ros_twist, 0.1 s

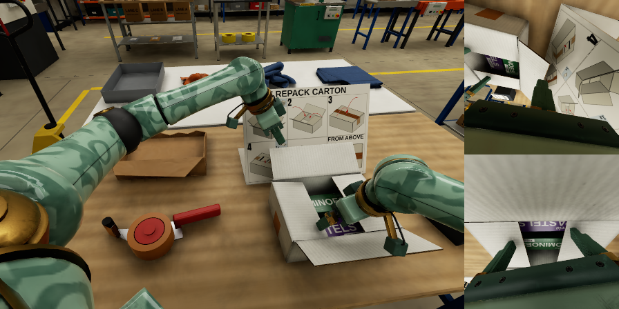R 540 33 109, 25 22 -94, -83 55 -9, 110. L 613 256 193, 35 -36 -87, 71 70 -1, 0. Base. Head 38 41. Camera 136 52 573, 59 46 -66, 61 -79 0

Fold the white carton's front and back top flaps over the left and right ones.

right_twist: {linear: {x: 0.000, y: 0.000, z: 0.000}, angular: {x: 0.00, y: 0.00, z: 0.00}}
right_gripper: {position: 0.110}
left_twist: {linear: {x: 0.057, y: 0.062, z: -0.099}, angular: {x: 0.00, y: 0.00, z: 0.00}}
left_gripper: {position: 0.000}
cmd_vel: {linear: {x: 0.000, y: 0.000}, angular: {z: 0.00}}
head: {pan: 0.00, tilt: 0.00}
